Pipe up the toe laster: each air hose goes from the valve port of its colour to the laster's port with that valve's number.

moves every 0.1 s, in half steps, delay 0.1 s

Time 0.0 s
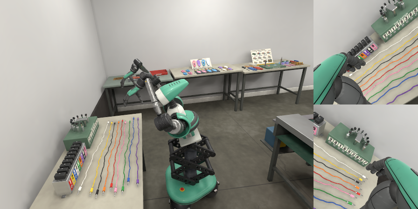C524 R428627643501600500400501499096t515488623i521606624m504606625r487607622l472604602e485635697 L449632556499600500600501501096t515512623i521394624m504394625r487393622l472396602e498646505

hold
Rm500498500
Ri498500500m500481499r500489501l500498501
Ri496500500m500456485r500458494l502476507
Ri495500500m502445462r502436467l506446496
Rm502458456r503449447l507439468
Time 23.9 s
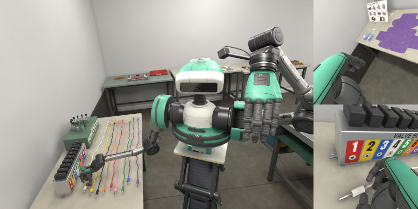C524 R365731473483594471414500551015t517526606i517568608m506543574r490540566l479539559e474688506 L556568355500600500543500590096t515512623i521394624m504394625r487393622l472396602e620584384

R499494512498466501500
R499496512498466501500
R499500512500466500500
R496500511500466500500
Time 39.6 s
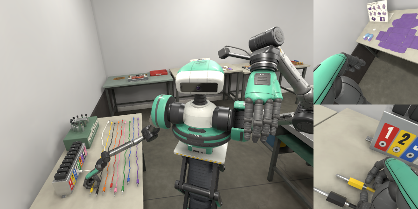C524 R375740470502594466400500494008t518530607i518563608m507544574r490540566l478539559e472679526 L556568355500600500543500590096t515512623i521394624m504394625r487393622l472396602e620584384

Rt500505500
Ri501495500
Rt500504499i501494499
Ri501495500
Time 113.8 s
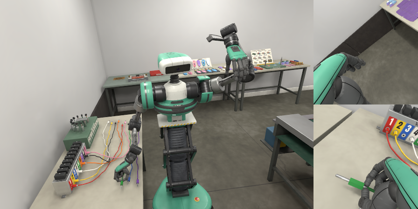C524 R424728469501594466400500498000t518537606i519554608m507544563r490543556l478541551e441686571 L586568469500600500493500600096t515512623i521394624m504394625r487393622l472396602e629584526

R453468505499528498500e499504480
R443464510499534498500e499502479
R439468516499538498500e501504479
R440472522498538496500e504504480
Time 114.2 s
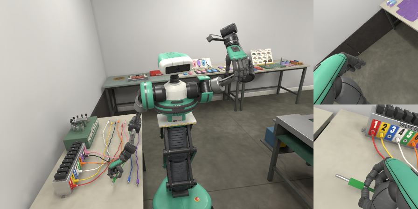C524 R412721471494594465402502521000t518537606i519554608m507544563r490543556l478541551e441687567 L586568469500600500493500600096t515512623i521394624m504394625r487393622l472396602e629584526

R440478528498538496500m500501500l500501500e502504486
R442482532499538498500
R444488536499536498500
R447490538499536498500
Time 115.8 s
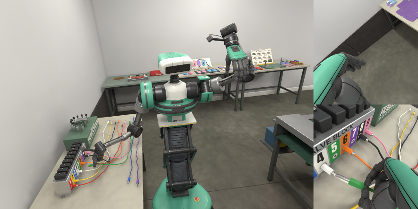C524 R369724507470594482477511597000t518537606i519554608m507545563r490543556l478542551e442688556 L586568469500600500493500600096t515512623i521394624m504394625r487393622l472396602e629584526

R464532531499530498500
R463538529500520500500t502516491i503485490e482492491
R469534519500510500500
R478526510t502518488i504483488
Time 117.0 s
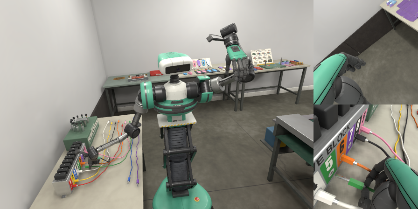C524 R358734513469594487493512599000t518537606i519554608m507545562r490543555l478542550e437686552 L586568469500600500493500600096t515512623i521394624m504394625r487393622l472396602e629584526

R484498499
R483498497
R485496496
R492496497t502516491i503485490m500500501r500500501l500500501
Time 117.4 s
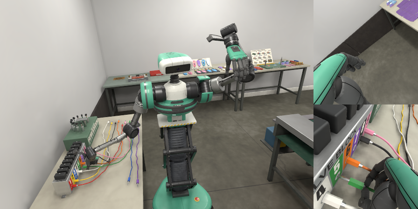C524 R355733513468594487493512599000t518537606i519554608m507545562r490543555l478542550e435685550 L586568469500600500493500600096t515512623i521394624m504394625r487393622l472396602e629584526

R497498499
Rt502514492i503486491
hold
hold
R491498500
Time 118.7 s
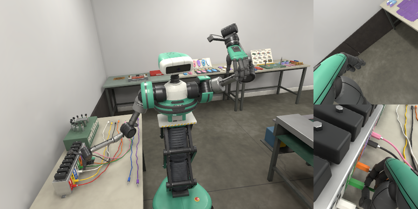C524 R349733512469594487493511599000t517538606i519555608m507545563r490543556l478542551e431682547 L587568469500600500493500600096t515512623i521394624m504394625r487393622l472396602e629584526

R496500500
R503502501
R507502501
R507502501
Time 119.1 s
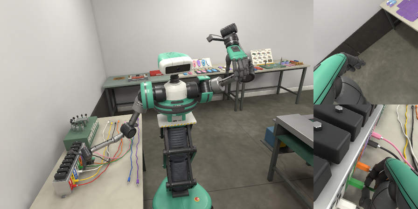C524 R350733512468594487493512599000t517538606i519555608m507545563r490543556l478542551e432682548 L586568469500600500493500600096t515512623i521394624m504394625r487393622l472396602e629584526

hold
hold
Ri507474478
Rt504521485i505480485m500499502r500499502l501499501
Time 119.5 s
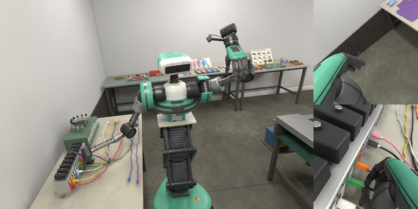C524 R350733512468594487493512599000t517538606i519555608m507545563r490543556l478542551e432682548 L586568469500600500493500600096t515512623i521394624m504394625r487393622l472396602e629584526

Rt501506496i501495495m500498507r500497504l501498505
Rt500494501i499507499m500499510r500499506
Rt500493500i499509499r500499504
Rt499493500i499509500l500500502
Ri499507501m500500502r500500502l500500502
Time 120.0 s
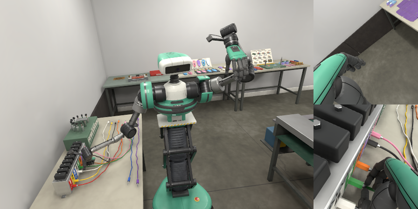C524 R350733512469594486493512599004t518533606i518560606m507544572r490541562l478540556e432682548 L586568469500600500493500600096t515512623i521394624m504394625r487393622l472396602e629584526

Rt500498500i499506501r500500502
R502498504i499505502r500500502l500500502
R508482503t500499501r500500502
R516464501500498500500l501500501
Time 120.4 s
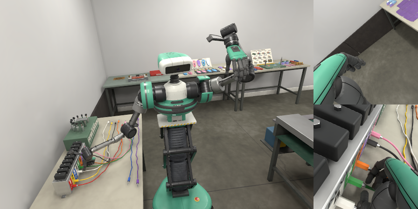C524 R351731512469594487493512599008t518531606i518564608m507544574r490541564l478540558e432683548 L586568469500600500493500600096t515512623i521394624m504394625r487393622l472396602e629584526

R531450496501484502500r500499501e514512533
R548448490501470502500t500501500i500498500r500499501l501499501e522516551
R562456486502458504500i500497500
R571464482502452504500
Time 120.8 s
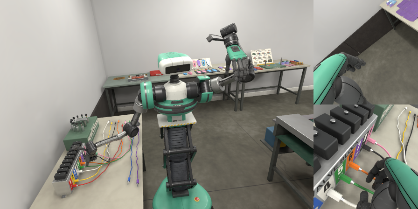C524 R361721510470593481473511596008t518531607i517565608m507544574r490540566l479539559e437686558 L586568469500600500493500600096t515512623i521394624m504394625r487393622l472396602e629584526

R584472477502450504500
R595478472502450504500i500499499e535508563
R606484467504450503500e531502560
R612490466504450503500e529500555
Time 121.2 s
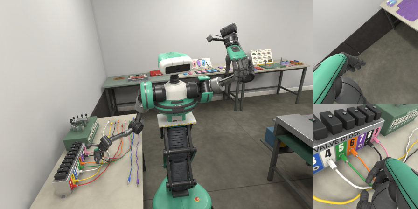C524 R381716504476593473439508579007t518532607i518563608m507544574r490540566l479539560e445688571 L586568469500600500493500600096t515512623i521394624m504394625r487393622l472396602e629584526

R615496467502454504500e528498549
R615502467501456502500e522498541
R616506464501456502500e516494532
R616514464503456501500e510494526
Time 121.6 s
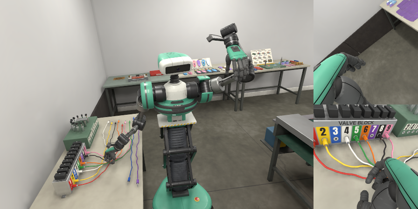C524 R407715496484593467416505554007t518532607i518563608m507544574r490540566l479539560e449687581 L586568469500600500493500600096t515512623i521394624m504394625r487393622l472396602e629584526

R614518465503456501500e507494519
R612522464501456502500e502496513
R610530465502454504500e497496508
R604536468502452504500e492496506
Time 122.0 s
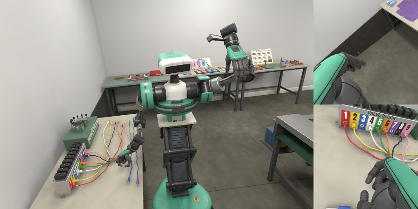C524 R432720489493594465403502524007t518532607i518563608m507544574r490540566l479539560e450686583 L586568469500600500493500600096t515512623i521394624m504394625r487393622l472396602e629584526

R587542474501452502500e486492507
R567546479501456502500e481492507
R540544487501472502500e487494502
R519538493500488500500
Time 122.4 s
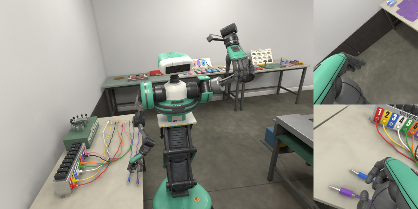C524 R448730485501594466400499494007t518532607i518563608m507544574r490540566l479539560e447685584 L586568469500600500493500600096t515512623i521394624m504394625r487393622l472396602e629584526

R507520497
hold
R498500501
hold
hold
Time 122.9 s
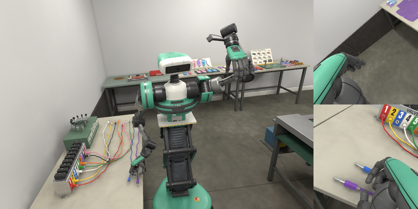C524 R449732484502594466400500493007t518532607i518563608m507544574r490540566l479539560e447685584 L586568469500600500493500600096t515512623i521394624m504394625r487393622l472396602e629584526

R500500500
R498506496
R497516490
R497526488
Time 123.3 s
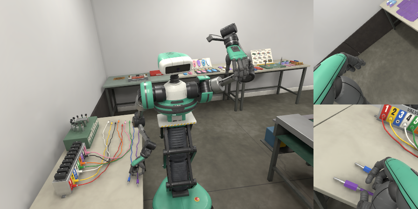C524 R448734483502594466400500493007t518532607i518563608m507544574r490540566l479539560e448686583 L586568469500600500493500600096t515512623i521394624m504394625r487393622l472396602e629584526

R495532489500498500500
R497528493
R498520496
R500512500
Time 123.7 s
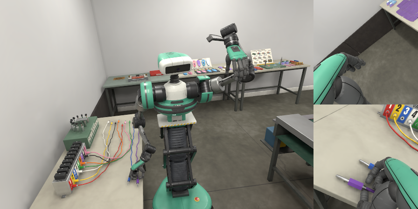C524 R448740481503594466400500492006t518532606i518563608m507544574r490540566l479539560e448686582 L586568469500600500493500600096t515512623i521394624m504394625r487393622l472396602e629584526

hold
Rt500499501
hold
Ri500500501
Rt499504501i500496501
hold
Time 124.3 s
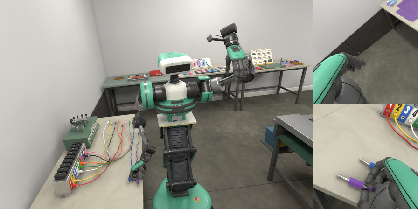C524 R448740481503594465400500492006t518532606i518562608m507544574r490540566l479539560e448686582 L586568469500600500493500600096t515512623i521394624m504394625r487393622l472396602e629584526

Ri501495500
Rt500502500i501495500
Ri501495500
Rt500499500i500498500
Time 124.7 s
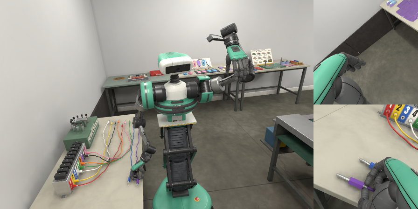C524 R448740481503594465400500492000t518536606i519557608m507544574r490540566l479539560e448686582 L586568469500600500493500600096t515512623i521394624m504394625r487393622l472396602e629584526

Rt501508495i502490494m500500499r500500499l500500499
Rt502520488i504481487m500500497r500500497l500500497
R500504500t504527481i506475480l501500497
Ri505476481m500500497r500500497
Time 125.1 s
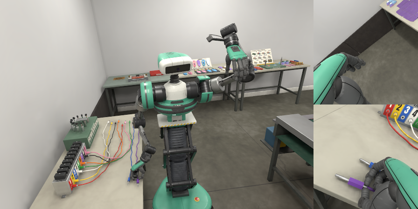C524 R448740481503594465400500492000t518538605i519554606m507544571r490540563l479539557e448686582 L586568469500600500493500600096t515512623i521394624m504394625r487393622l472396602e629584526

R500498500m500500497r500500497l501501498
R501490502m500500497l501500498
R500476500t504524483i506477482m500500497r500500497l500500498
R500462500t503521486i505479485m500500497l500500498e491498500
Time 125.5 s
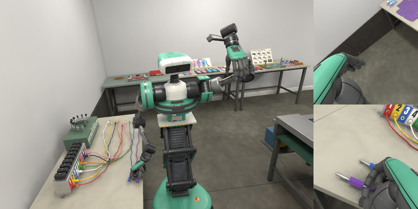C524 R448738481503594466400500492000t518538605i519554607m507544568r490540560l479539555e448686582 L586568469500600500493500600096t515512623i521394624m504394625r487393622l472396602e629584526

R501454502t502518489i504482488m500500497r500501497l500500498e490498498
R501454502t502514492i503486491m500500497l500501498e493498499
R498464501t502513493i503486492m500500497r500501497l500501498
Rl500501498
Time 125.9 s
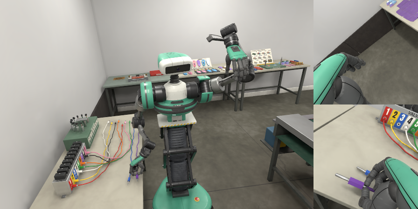C524 R448729482503594466400500492000t518538606i519554608m507544564r490541557l479540552e447686582 L586568469500600500493500600096t515512623i521394624m504394625r487393622l472396602e629584526

hold
Rm500501499r499502499l500501499
hold
R488492499500506500500
R466480499499514498500
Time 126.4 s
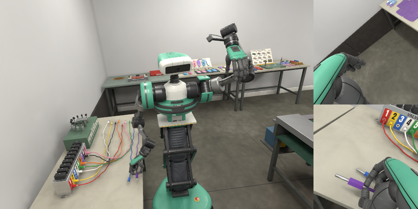C524 R447728482502594466400500492000t518537606i519554608m507545562r490543556l478542551e447686582 L586568469500600500493500600096t515512623i521394624m504394625r487393622l472396602e629584526

R445470502499524498500
R426466509499532498500
R417466517498536496500t502516491i503485490e500504491
R416468523498538496500t502514492i503486491e498502492
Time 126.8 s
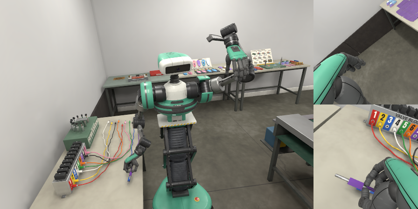C524 R434722483497594465401502512000t518537606i519554608m507545562r490543556l478542551e448687580 L586568469500600500493500600096t515512623i521394624m504394625r487393622l472396602e629584526

R416474529499538498500e501502493
R420480536499538498500t502515491i503485490e505502496
R421486542499538498500e506502499
R422488546499538498500t502518489i504483488e505502497
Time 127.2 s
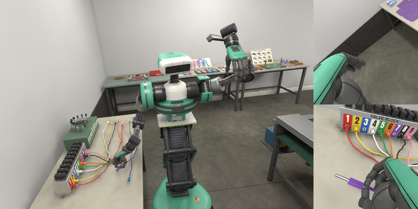C524 R416717489490593466408504539000t518537606i519554608m507545562r490543556l478542551e448687580 L586568469500600500493500600096t515512623i521394624m504394625r487393622l472396602e629584526

R424492550499538498500t502514492i503486491e504502498
R428498552499538498500e504502498
R428502554499538498500e503502496
R431504555499538498500t502517490i504484489e502502495
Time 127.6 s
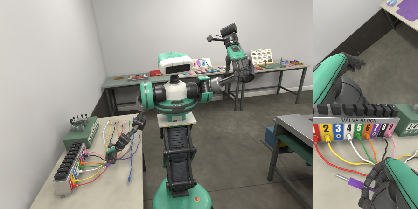C524 R399716501482593469423507564000t518537606i519554608m507545562r490543556l478542551e449688579 L586568469500600500493500600096t515512623i521394624m504394625r487393622l472396602e629584526

R434508556499538498500t502514492i503486491e501502493
R436512557499538498500t502517490i504484489e499502489
R440516555499538498500t502520488i504481487e497502488
R444518554499538498500t502517490i504484489
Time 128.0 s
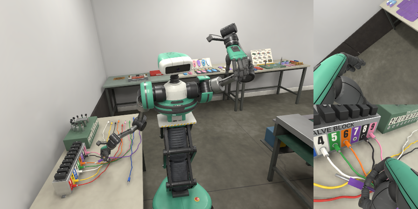C524 R384718513476593474445509583000t518537606i519554608m507545562r490543556l478542551e449688578 L586568469500600500493500600096t515512623i521394624m504394625r487393622l472396602e629584526

R445518553499538498500t502519488i504481487
R448520549499538498500t502517490i503484489
R453522545499538498500t503520487i505481486
R455524541498538496500t503522485i505479484
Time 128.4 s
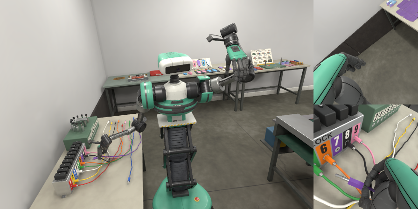C524 R372723524471594480471511595000t518537606i519554608m507545562r490543556l478542551e448689572 L586568469500600500493500600096t515512623i521394624m504394625r487393622l472396602e629584526

R456528539499532498500t503525482i505477481
R456536537499522498500t503522485i505479484e476494487
R458538529500514500500t504524482i506477481
R470532516t504527480i506475479
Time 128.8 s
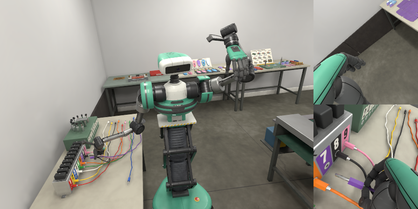C524 R362730533469594486492512599000t518538606i519554608m507545562r490543556l478542551e443688568 L586568469500600500493500600096t515512623i521394624m504394625r487393622l472396602e629584526

R484520508t505528478i507474477
R493508503t504525482i506477481
Rt503521486i505479485m500501499r500501499l500501500
Rt502517490i504483489l500501499
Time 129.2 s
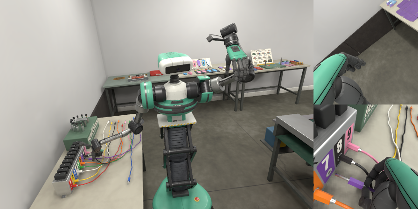C524 R359734534469594487493512599000t518538606i519554608m507545562r490543556l478542551e442688568 L586568469500600500493500600096t515512623i521394624m504394625r487393622l472396602e629584526

Rt502514492i503486491
hold
Rm500500501l501499501
R497500499
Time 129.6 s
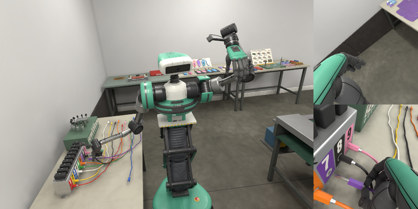C524 R359733534468594487493512599000t518537607i519554608m507546561r490544555l478543550e443688568 L586568469500600500493500600096t515512623i521394624m504394625r487393622l472396602e629584526

R490500498
R484500499
R482500500
R484500499
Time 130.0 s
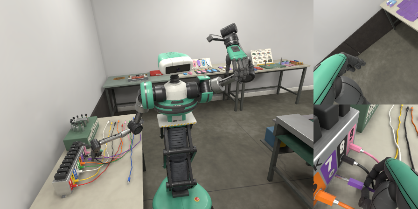C524 R357734534468594487493512599000t518537607i519554608m507546562r490544555l478542551e441687567 L586568469500600500493500600096t515512623i521394624m504394625r487393622l472396602e629584526

R485496496
R486492493t502518489i504483488m500499500r500500501
Rt503520487i505481486
R495498498t503523484i505478483
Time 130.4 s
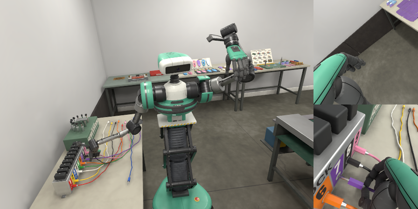C524 R354733533468594487493512599000t518538606i519554608m507545562r490543556l478542551e438686565 L586568469500600500493500600096t515512623i521394624m504394625r487393622l472396602e629584526

Rt504525482i506476481
Rt503522485i505479484r500500499
Rt503521486i505480485
R488500499t504524483i506477482
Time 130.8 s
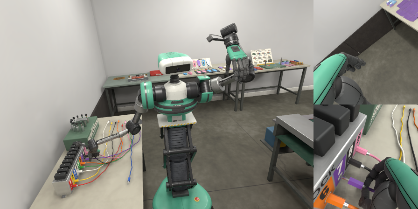C524 R353733533468594487493512599000t518538606i519554608m507545562r490543556l478542551e438686565 L586568469500600500493500600096t515512623i521394624m504394625r487393622l472396602e629584526

R479500499t503521486i505480485
R472496498t504524483i506477482
R470494497t504526480i506475479
R470494497t505528478i507474477
